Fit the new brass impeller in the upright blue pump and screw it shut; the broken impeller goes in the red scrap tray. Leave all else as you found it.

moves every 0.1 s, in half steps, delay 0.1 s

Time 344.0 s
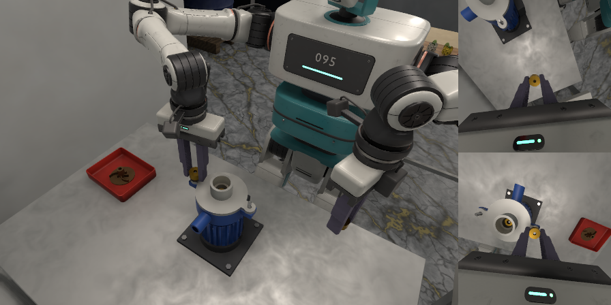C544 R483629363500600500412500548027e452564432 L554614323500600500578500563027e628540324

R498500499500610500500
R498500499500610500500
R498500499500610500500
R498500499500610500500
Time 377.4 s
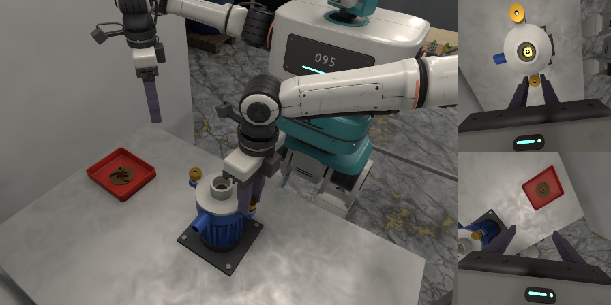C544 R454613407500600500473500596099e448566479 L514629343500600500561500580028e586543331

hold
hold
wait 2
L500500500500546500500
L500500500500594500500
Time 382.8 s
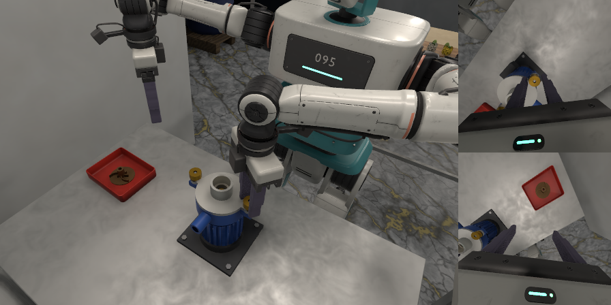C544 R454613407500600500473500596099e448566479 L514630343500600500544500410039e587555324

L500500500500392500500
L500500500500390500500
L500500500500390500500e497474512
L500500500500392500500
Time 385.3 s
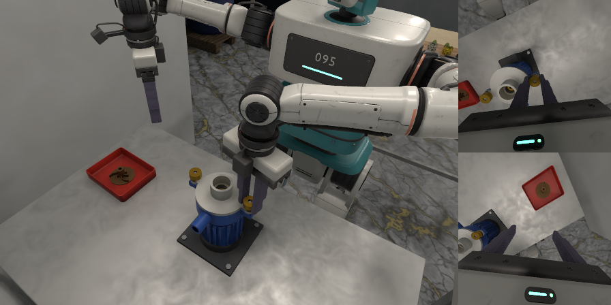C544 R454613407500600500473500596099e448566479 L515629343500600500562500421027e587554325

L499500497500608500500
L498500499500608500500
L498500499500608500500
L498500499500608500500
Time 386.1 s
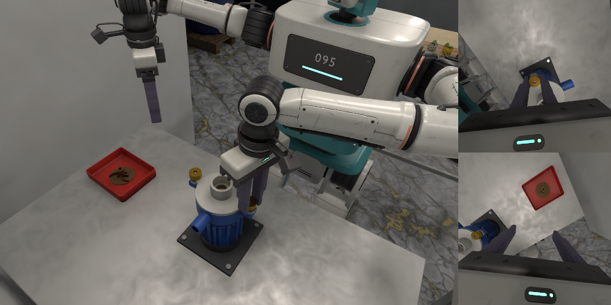C544 R454613407500600500473500596099e448566479 L514630342500600500417500445027e587561322

L500500500500608500500
L500500500500608500500
L500500500500608500500
L500500500500608500500e501506498
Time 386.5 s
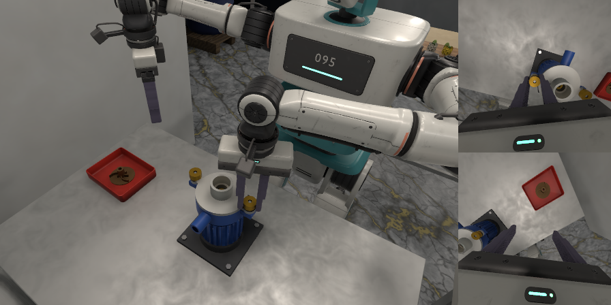C544 R454613407500600500473500596099e448566479 L514630342500600500403500524027e586564322

L500500500500608500500
L500500500500608500500
L500500500500600500500
L500500500500562500500
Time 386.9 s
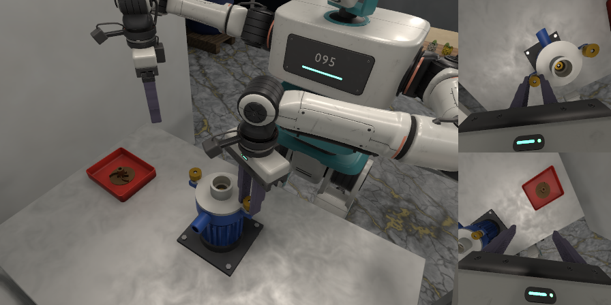C544 R454613407500600500473500596099e448566479 L514630342500600500451500587027e586566321

L500500500500524500500
hold
hold
L500500500500504500521
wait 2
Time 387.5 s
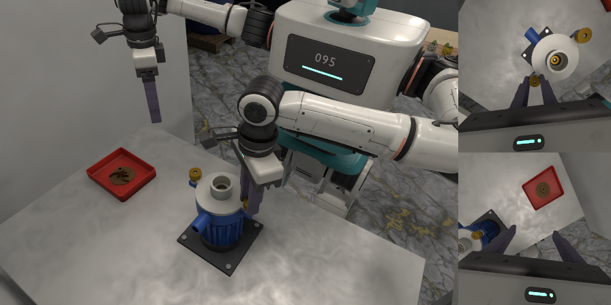C544 R454613407500600500473500596099e448566479 L514630343500600500466500594027e586567321

hold
hold
hold
L500496500
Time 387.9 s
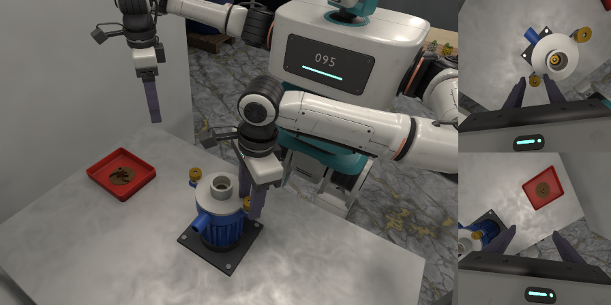C544 R454613407500600500473500596099e448566479 L514630342500600500467500595048e586567321

L500476500
L502450501500496500540
L507426500500484500540
L515412498500472500540
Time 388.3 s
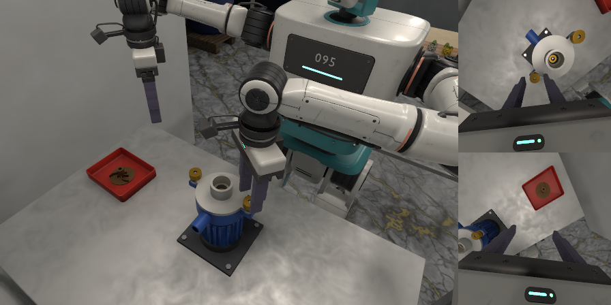C544 R454613407500600500473500596099e448566479 L514622343500600500465500594048e586564322

L535410496500466500540e529448502
L557420495500464500540e548452495
L579448495500464500525e569472484
L596480494501464498500e587490477
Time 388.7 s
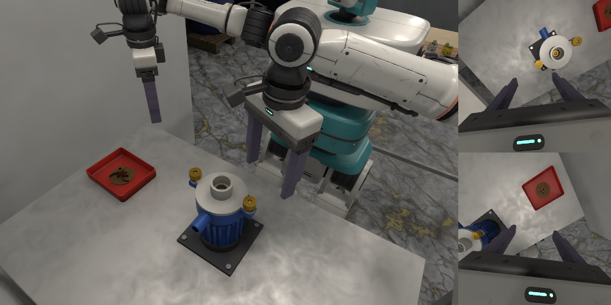C544 R454613407500600500473500596099e448566479 L524604342499600499442500581101e593554322

L601510492501462498500
L597530492501464498500
L576540495501472498500
L552538497501478498500
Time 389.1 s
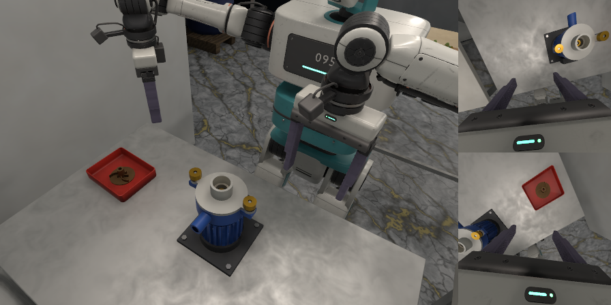C544 R454613407500600500473500596099e448566479 L545606340499600499422500562101e613554317

L524524499
hold
L500502500501500498500
L500500500
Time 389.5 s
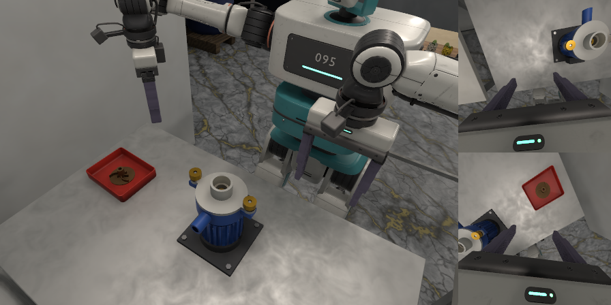C544 R454613407500600500473500596099e448566479 L550611340500600500418500557101e620557316

hold
hold
hold
hold
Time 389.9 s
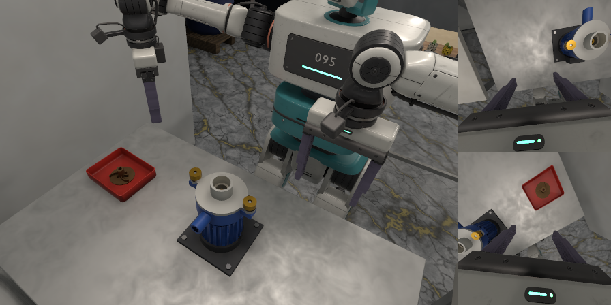C544 R454613407500600500473500596099e448566479 L550611340500600500417500556101e620557316

hold
hold
hold
hold
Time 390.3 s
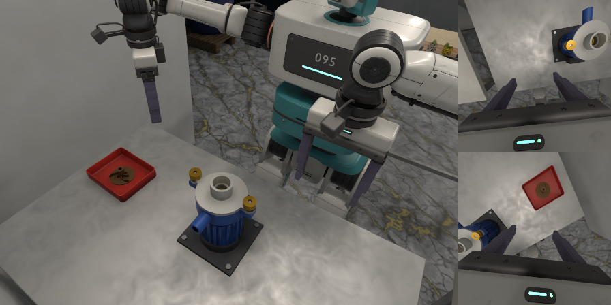C544 R454613407500600500473500596099e448566479 L550611340500600500418500557101e620557316

done
